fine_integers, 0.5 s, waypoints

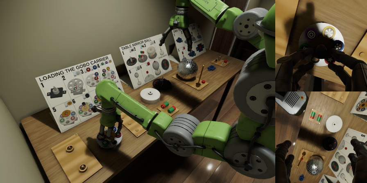R 648 38 369, 0 2 -100, 70 71 1, 126, tips 18 -74 147, 18 74 147, -18 74 147, -18 -74 147. L 442 445 74, 0 0 -100, 69 -72 0, 34, tips 18 25 146, 18 -25 147, -18 -25 146, -18 24 146. Base. Camera -61 517 699, 74 -29 -61, -35 -94 2
64839,3779,36912,-11860,-29023,-253,12610,1842,-7383,14668,1842,7365,14673,-1842,7365,14673,-1842,-7365,14673,44162,44486,7374,29157,11663,13,3384,1820,2520,14613,1842,-2464,14665,-1842,-2476,14626,-1842,2433,14644,0,0,0

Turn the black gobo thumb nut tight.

64805,3765,36912,-11860,-29022,-251,12610,1842,-7381,14669,1842,7362,14674,-1842,7362,14674,-1842,-7362,14674,44630,44054,7378,26914,16165,-22,3408,1815,2514,14617,1842,-2490,14677,-1842,-2533,14621,-1842,2505,14641,2,-6,-3
